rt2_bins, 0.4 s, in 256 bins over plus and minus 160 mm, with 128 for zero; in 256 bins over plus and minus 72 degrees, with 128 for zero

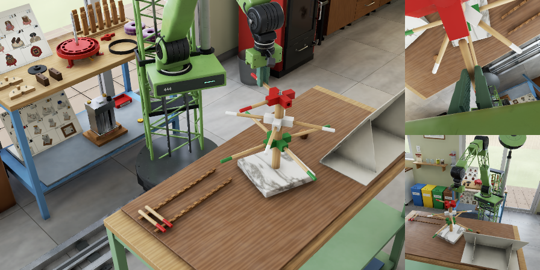R 808 146 1135, 0 0 -100, 15 -99 0, 11. Base. Camera 2152 -426 1972, -79 21 -58, 28 96 -4

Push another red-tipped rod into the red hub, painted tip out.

0 135 129 129 128 128 128 255 128 128 128
